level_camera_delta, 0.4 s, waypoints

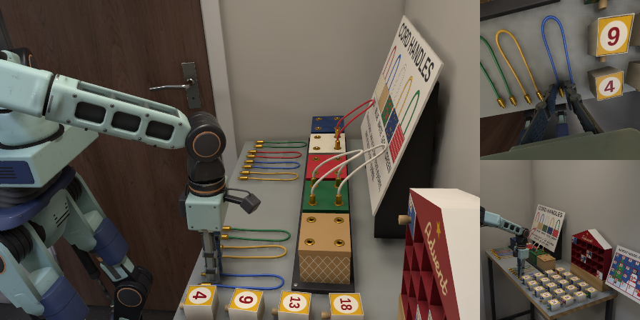R -110 562 656, -7 100 1, -12 0 -99, 20. Base. Camera 584, -5 45 89, 99 11 0

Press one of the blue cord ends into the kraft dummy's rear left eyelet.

R500503500501500500490 B500500500
